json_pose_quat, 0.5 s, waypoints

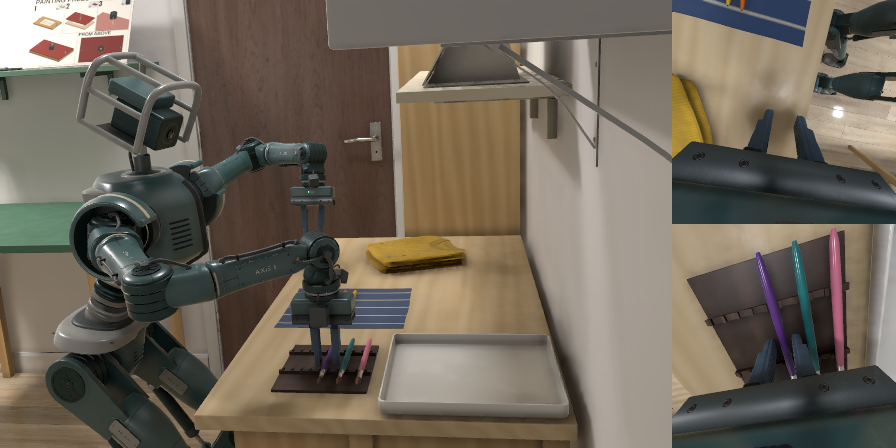R 500 -323 24, 1 0 -100, 100 -1 1, 23. L 356 272 110, -1 -27 -96, -100 0 1, 30. Base. Camera 775 -1588 591, -18 95 -24, 98 17 -6
{"right": {"position": [0.500, -0.323, 0.024], "rotation": [0.002, 0.710, 0.704, 0.005], "gripper": 0.023}, "left": {"position": [0.356, 0.272, 0.110], "rotation": [0.097, 0.701, -0.700, 0.093], "gripper": 0.030}, "base": [0.000, 0.000, 0.000]}

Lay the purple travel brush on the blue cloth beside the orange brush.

{"right": {"position": [0.500, -0.322, 0.026], "gripper": 0.005}}
